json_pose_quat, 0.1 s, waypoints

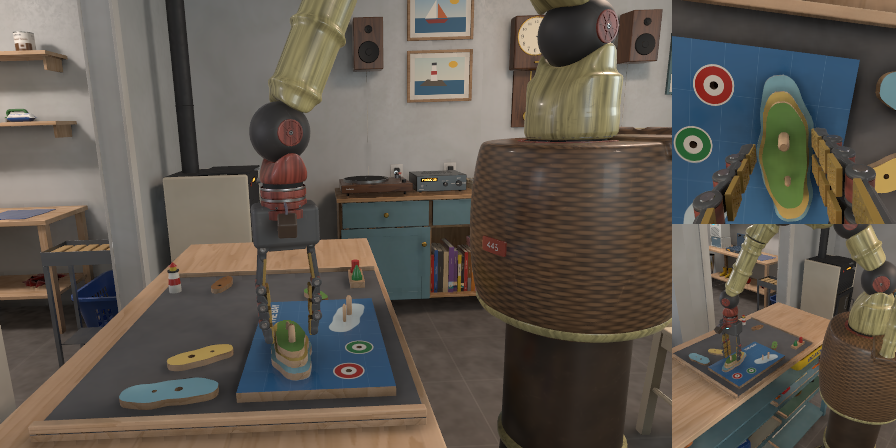R 607 37 78, 0 -1 -100, 98 -20 0, 53. Base. Camera 789 678 368, -37 -91 -21, -92 38 -3
{"arm": {"position": [0.607, 0.037, 0.078], "rotation": [0.001, 0.773, 0.634, -0.003], "gripper": 0.053}, "base": [0.000, 0.000, 0.000]}

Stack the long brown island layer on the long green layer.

{"arm": {"position": [0.614, -0.026, 0.103]}}
